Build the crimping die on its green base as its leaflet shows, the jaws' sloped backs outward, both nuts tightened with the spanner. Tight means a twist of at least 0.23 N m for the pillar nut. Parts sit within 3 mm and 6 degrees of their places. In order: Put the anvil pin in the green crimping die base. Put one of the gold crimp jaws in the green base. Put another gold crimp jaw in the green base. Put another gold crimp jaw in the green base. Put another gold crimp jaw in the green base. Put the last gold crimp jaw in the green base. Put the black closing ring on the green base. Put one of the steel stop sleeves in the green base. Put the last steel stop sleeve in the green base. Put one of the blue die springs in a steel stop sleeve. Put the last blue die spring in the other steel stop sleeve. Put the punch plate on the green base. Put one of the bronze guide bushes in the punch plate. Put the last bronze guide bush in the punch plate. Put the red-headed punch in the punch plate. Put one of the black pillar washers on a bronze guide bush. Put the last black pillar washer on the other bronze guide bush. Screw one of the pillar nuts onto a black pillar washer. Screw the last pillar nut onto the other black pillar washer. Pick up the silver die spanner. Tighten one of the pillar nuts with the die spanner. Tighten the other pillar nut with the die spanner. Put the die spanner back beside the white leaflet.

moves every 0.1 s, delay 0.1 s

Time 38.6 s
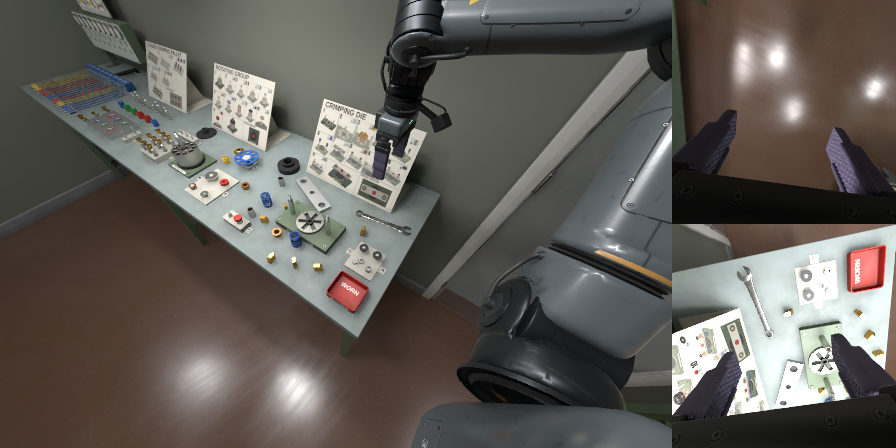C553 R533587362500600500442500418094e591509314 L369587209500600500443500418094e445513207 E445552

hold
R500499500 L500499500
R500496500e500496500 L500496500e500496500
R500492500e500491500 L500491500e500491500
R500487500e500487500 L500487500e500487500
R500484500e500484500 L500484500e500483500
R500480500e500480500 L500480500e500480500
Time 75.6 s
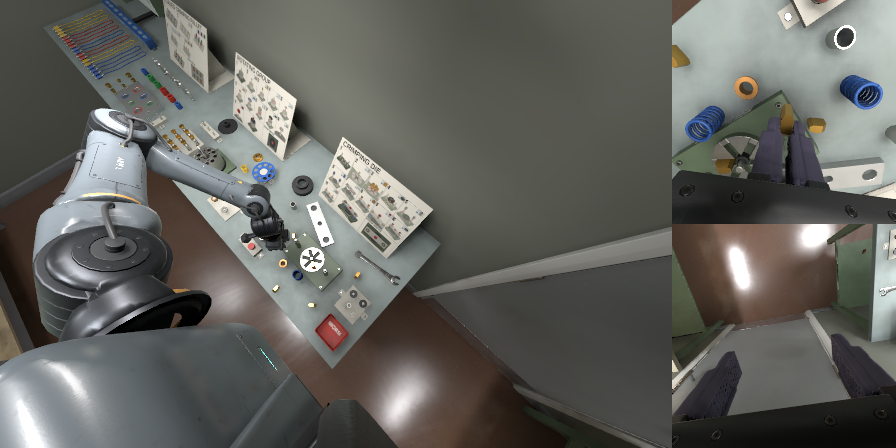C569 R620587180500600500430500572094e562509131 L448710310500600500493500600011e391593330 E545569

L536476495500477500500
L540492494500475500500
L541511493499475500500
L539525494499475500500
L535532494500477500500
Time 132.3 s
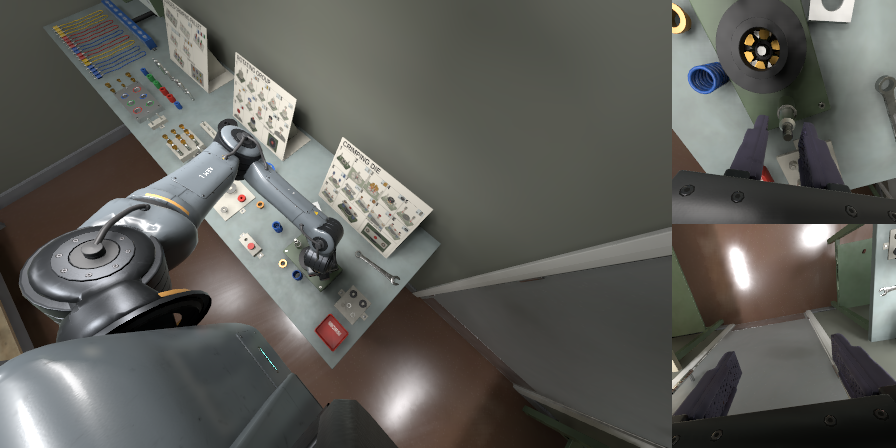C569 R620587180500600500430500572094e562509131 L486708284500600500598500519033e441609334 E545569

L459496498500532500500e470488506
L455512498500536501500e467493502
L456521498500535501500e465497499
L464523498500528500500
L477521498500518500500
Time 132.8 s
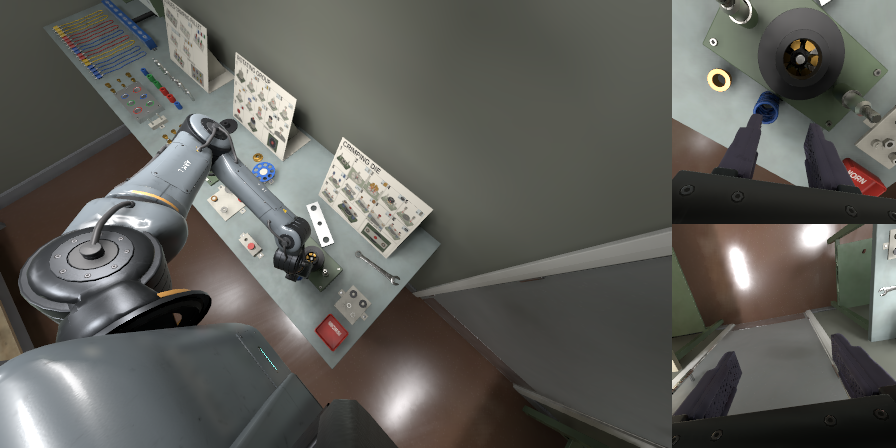C569 R620587180500600500430500572094e562509131 L464710283500600500592500460045e425604337 E545569

L490514500500510500500
L497506500
hold
hold
L500499500
L500504500
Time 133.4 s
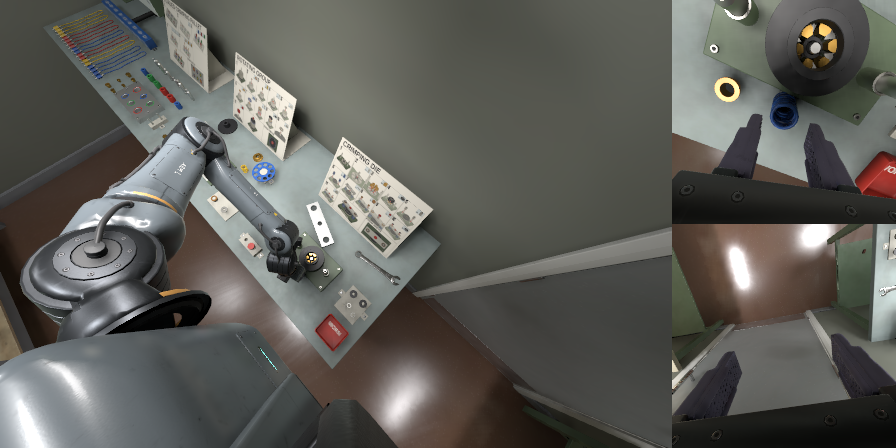C569 R620587180500600500430500572094e562509131 L459715283500600500586500449045e420604336 E545569

L500513500
L500520499
L500522499
L500520500
L500516500
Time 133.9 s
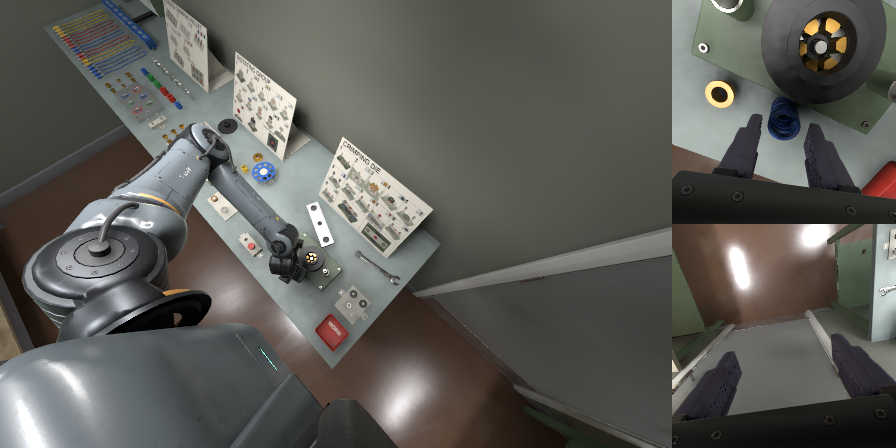C569 R620587180500600500430500572094e562509131 L459723283500600500586500449045e422608334 E545569

L500511500
L500506500
L499502500500500500486
L500500500
hold
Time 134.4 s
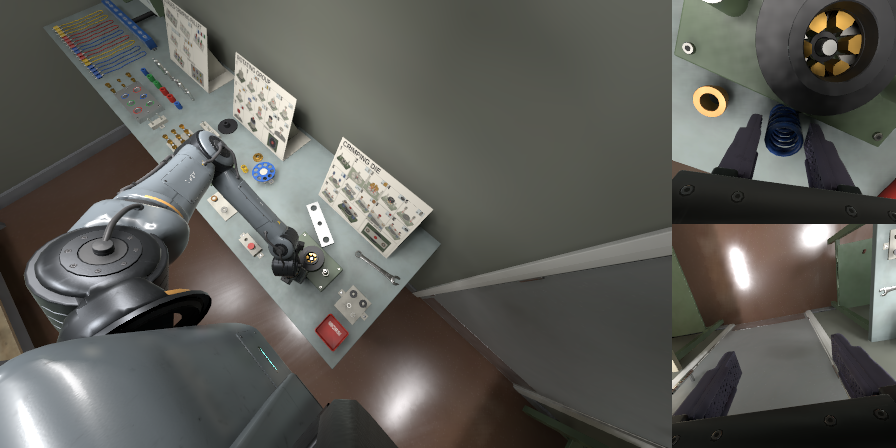C569 R620587180500600500430500572094e562509131 L459728283500600500586500449045e423611333 E545569

hold
hold
hold
L500495500
L500485500
L501471501500499500500e495485507
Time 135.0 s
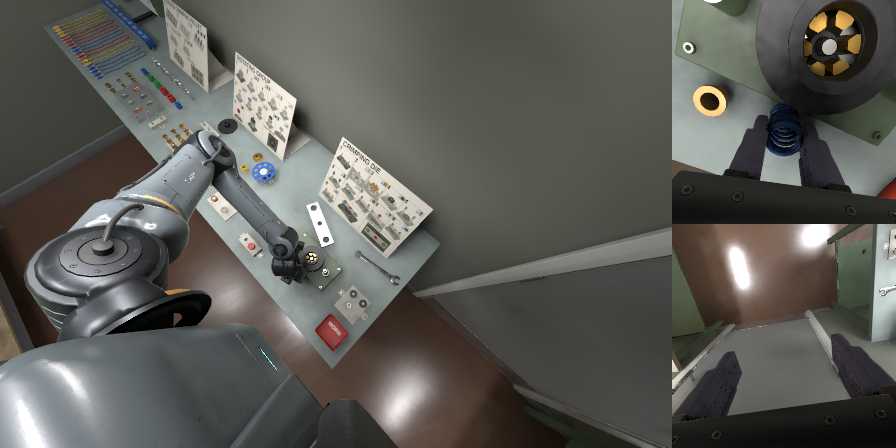C569 R620587180500600500430500572094e562509131 L459727283500600500586500449034e422611333 E545569

L502458501500498500500e494479509
L510453501500489500500e500481509
L522457501500476500500e514489507
L533464501500466500500e527495505
L538470502500461500500e534497504
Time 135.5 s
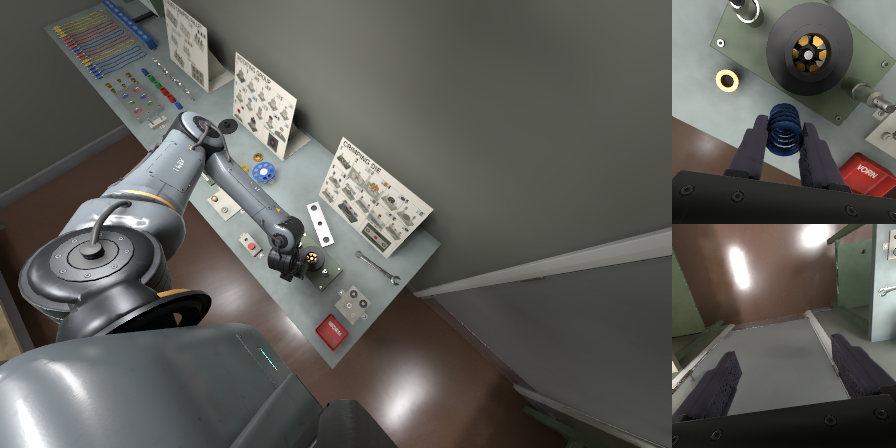C569 R620587180500600500430500572094e562509131 L464706283501600500594500466034e422602337 E545569

L539474502500459500500e536498503
L538478502499459501500e537497501
L532488501499465501500e535492501
L524501501500475500500e527495499
L513506500500485500500e513501498
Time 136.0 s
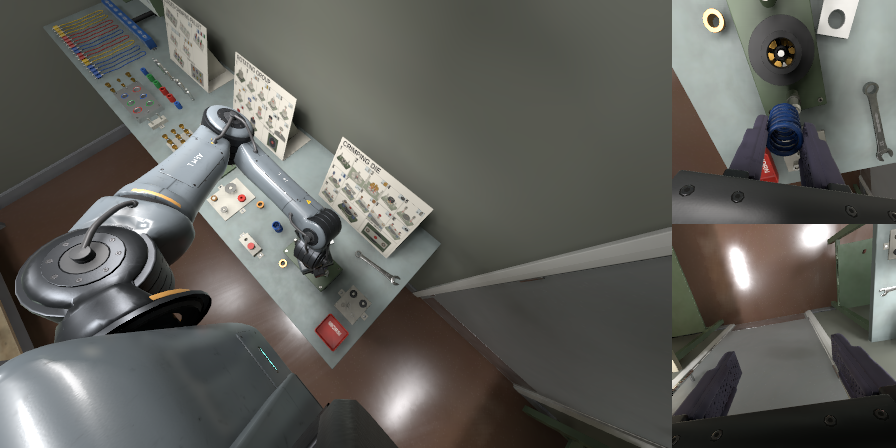C569 R620587180500600500430500572094e562509131 L484693284500600500593500537034e441599339 E545569

L504504500e504501499
Le501499500
hold
hold
L501506500
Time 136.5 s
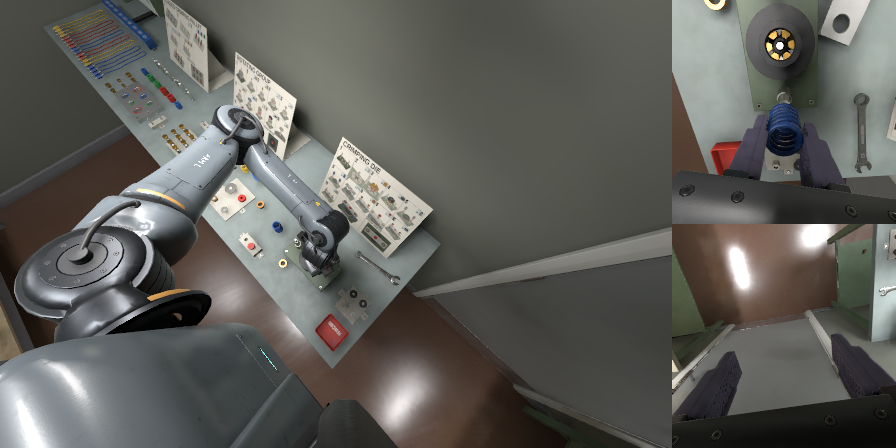C569 R620587180500600500430500572094e562509131 L487695284500600500587500549034e444599338 E545569

L501515500
L500525499
L500531499
L500528500
L500522500
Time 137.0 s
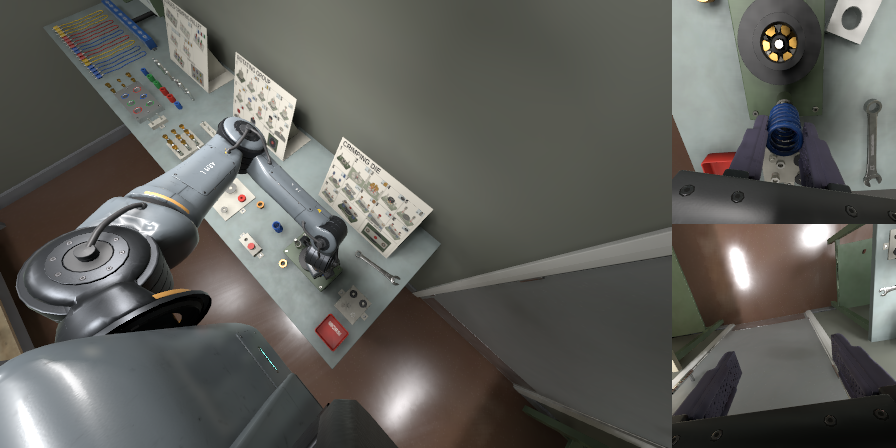C569 R620587180500600500430500572094e562509131 L488707284500600500587500549034e444605336 E545569

L500516500
L500513500
L500516501
L500521500
L500519499
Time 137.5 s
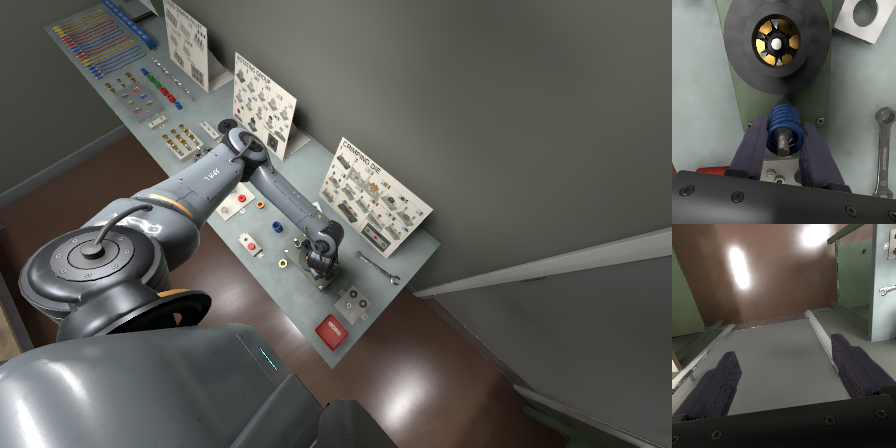C569 R620587180500600500430500572094e562509131 L487717284500600500587500548034e444610333 E545569

L500512500
L500506501
hold
hold
L500500500501500500509
hold
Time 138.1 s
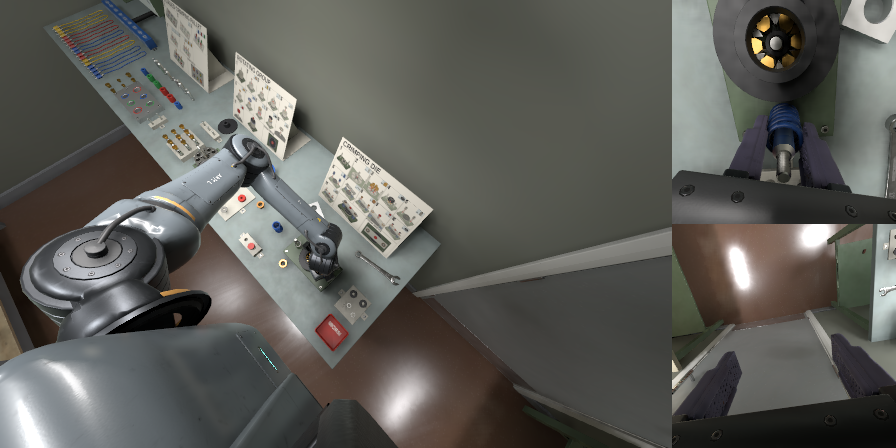C569 R620587180500600500430500572094e562509131 L488722284500600500587500548034e444613332 E545569

hold
hold
hold
hold
L500495500
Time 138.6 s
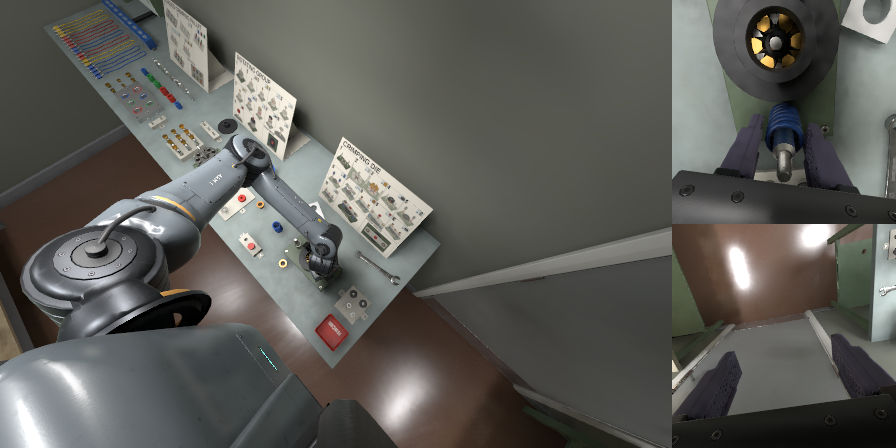C569 R620587180500600500430500572094e562509131 L488722284500600500588500548043e444613332 E545569

L500487500e501492505
L499477502500499500500e498486508
L495469506e492482510
L485470514500498500500e479479512
L473480525500496500500e461478513
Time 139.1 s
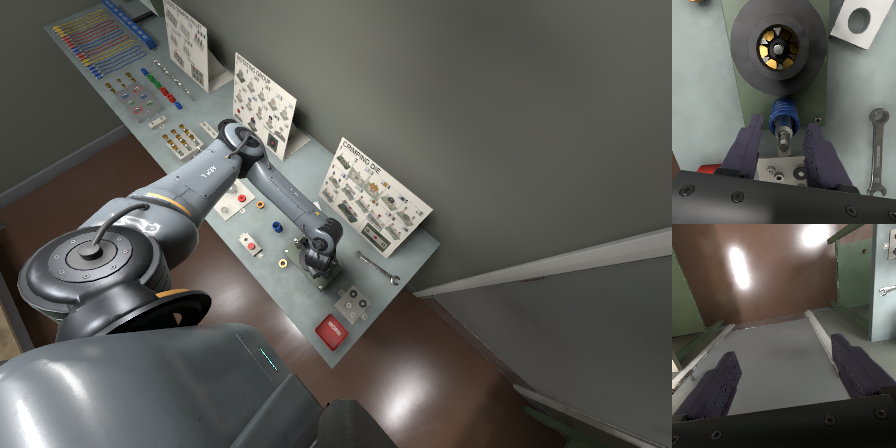C569 R620587180500600500430500572094e562509131 L486711286500600500587499549043e443608335 E545569

L463488533500495500503e449478509
L461492536499495500500e444477504
L462494536499495500500e445477499
L462494536500494500500e449477495
L462496536500494500500
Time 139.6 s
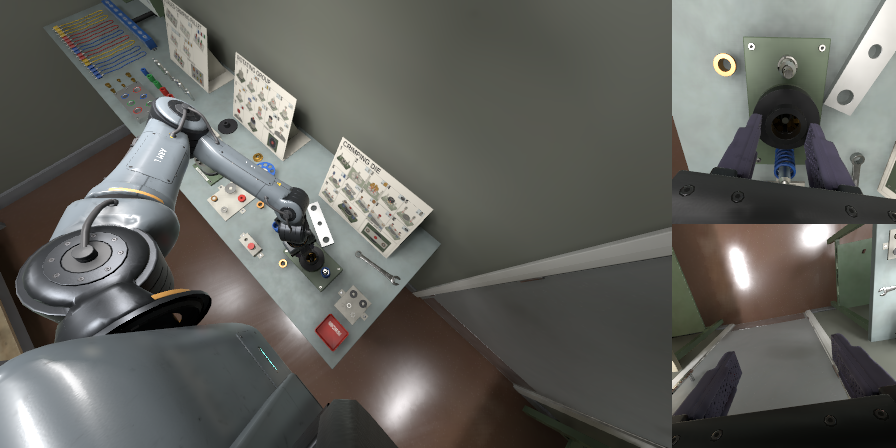C569 R620587180500600500430500572094e562509131 L467705304500600500582500558046e416595339 E545569

L462499535500495500500
L462504535500495500500
L463512535500495500500
L464516534500495500500
L466517532500495500500
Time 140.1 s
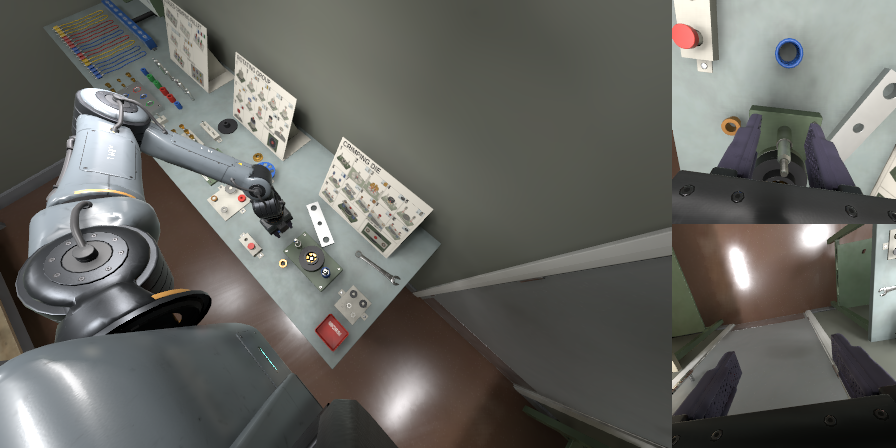C569 R620587180500600500430500572094e562509131 L446707324500600500576500566046e393585333 E545569

L471517526501496500500
L481516518501497500500
L491511509
L498505503
hold
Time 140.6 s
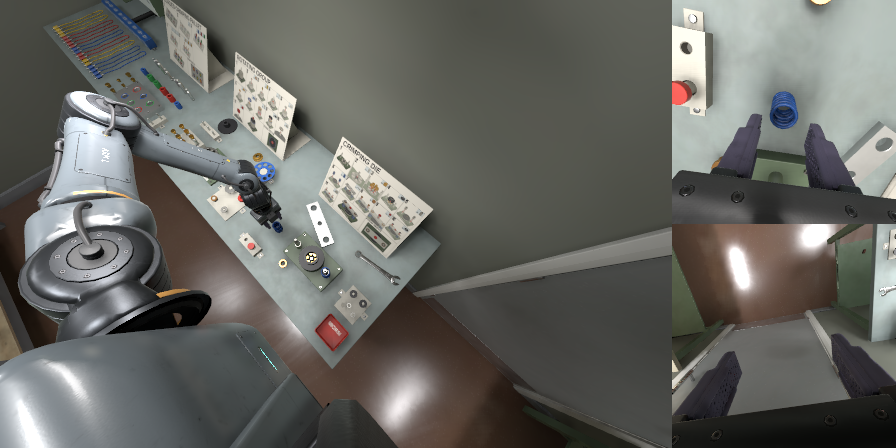C569 R620587180500600500430500572094e562509131 L435715335501600500572499570046e389585331 E545569

hold
hold
L500509500
L500518500e513507506
L501522499e516512506
L501521501
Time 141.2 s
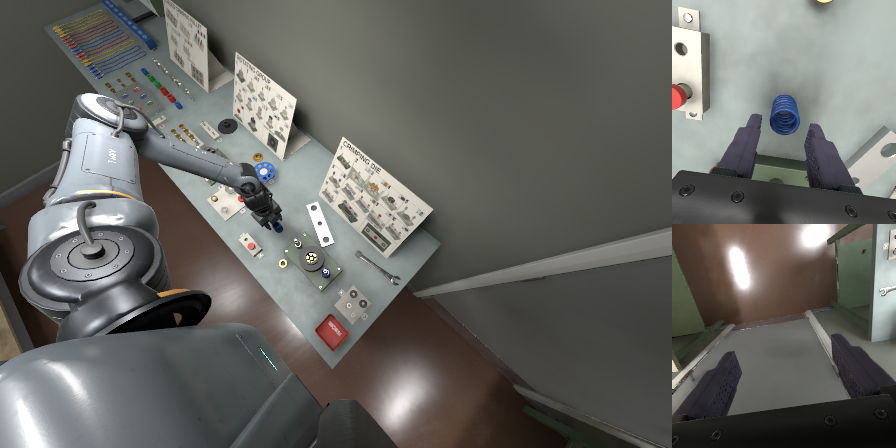C569 R620587180500600500430500572094e562509131 L435719334500600500572500570046e392587332 E545569

L499519499
L500514500
L501508500500500500500
L500503500
hold
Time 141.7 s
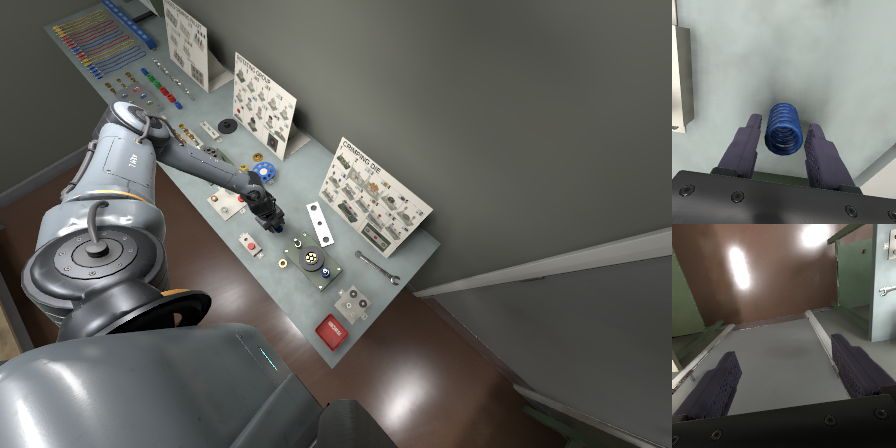C569 R620587180500600500430500572094e562509131 L436728334500600500572500570046e397593333 E545569

hold
L500500500500500500485
hold
hold
hold
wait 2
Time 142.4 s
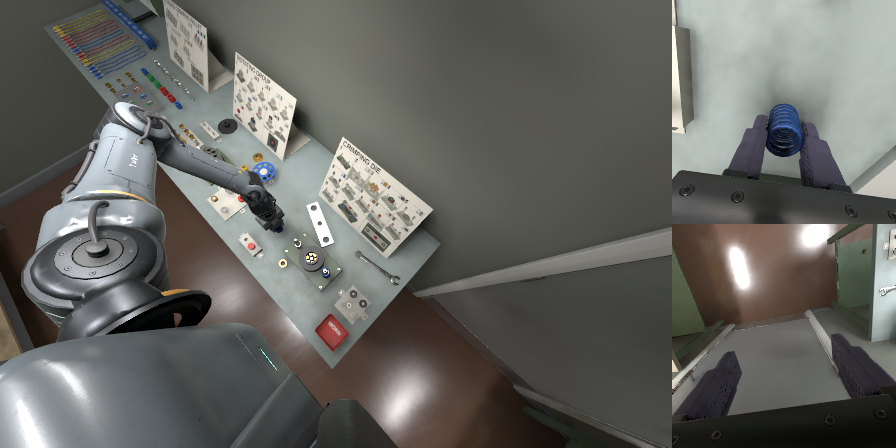C569 R620587180500600500430500572094e562509131 L435728334500600500572500570035e397593333 E545569

L501496499
L502488498
L506477495
L514468489
L521464483
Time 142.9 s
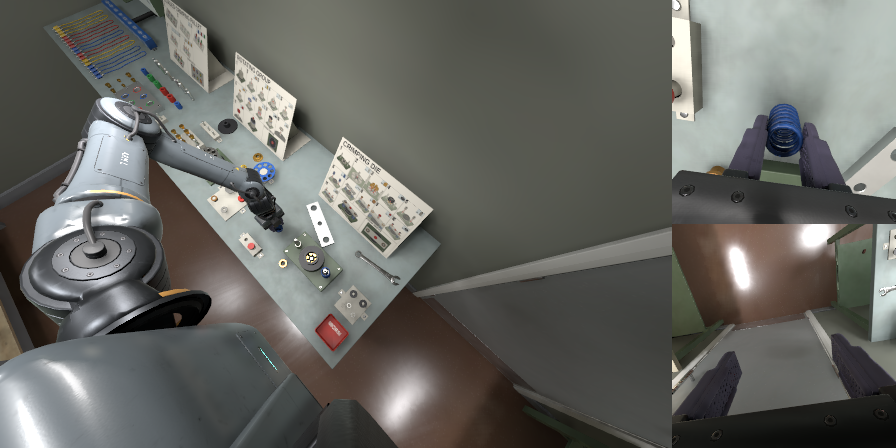C569 R620587180500600500430500572094e562509131 L437721332500600500572499570035e395590333 E545569

L524463479
L524462478
L525462479
L526465478e512494507
L528470476
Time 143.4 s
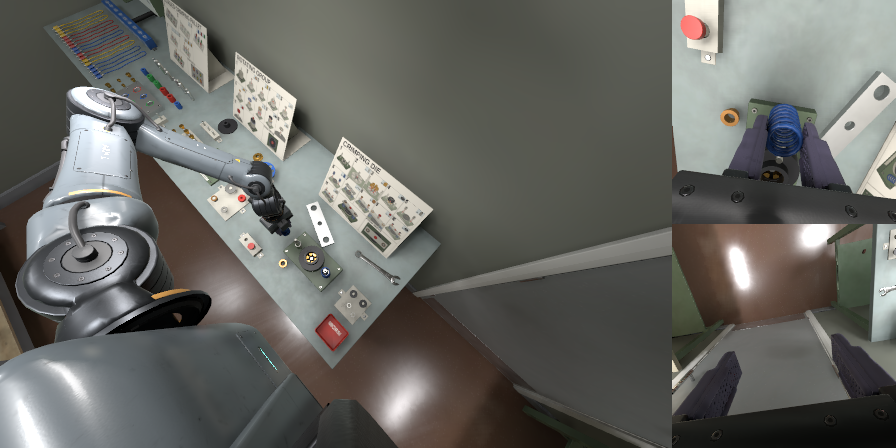C569 R620587180500600500430500572094e562509131 L450700321500600500572499570035e392584332 E545569

L524482480
L515499486
L508506493
L503504497
hold
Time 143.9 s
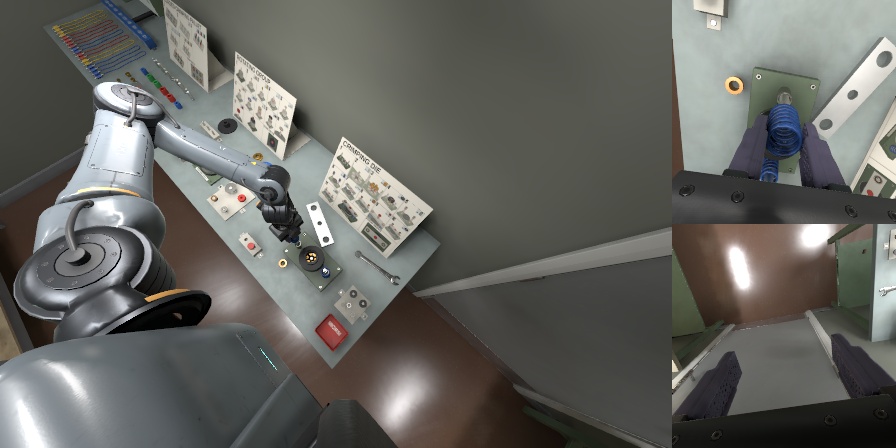C569 R620587180500600500430500572094e562509131 L459695313500600500572500570035e401585337 E545569

hold
hold
L501507501
L501515501
L501524500
L500531500
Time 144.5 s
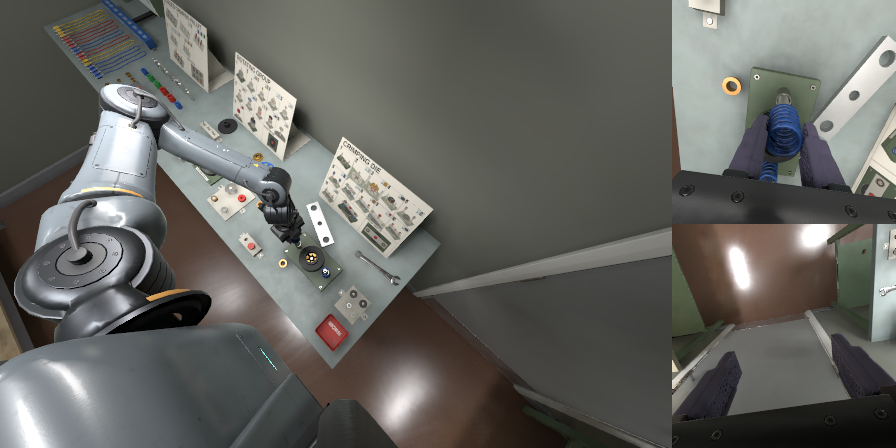C569 R620587180500600500430500572094e562509131 L460698313500600500572500570035e402587337 E545569

L500529499
L499522500
L499516501
L500513500
L500516500
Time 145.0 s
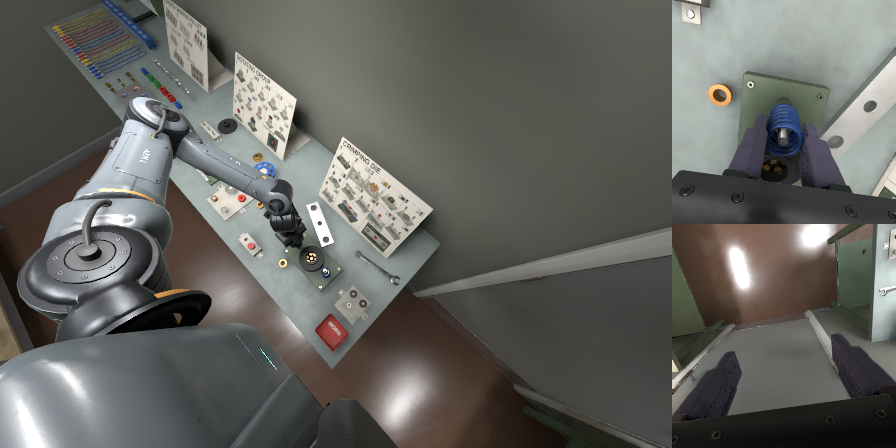C569 R620587180500600500430500572094e562509131 L460712313500600500572500570035e407594337 E545569

L500521500
L500519500
L501512500
L500506500
Le504499501
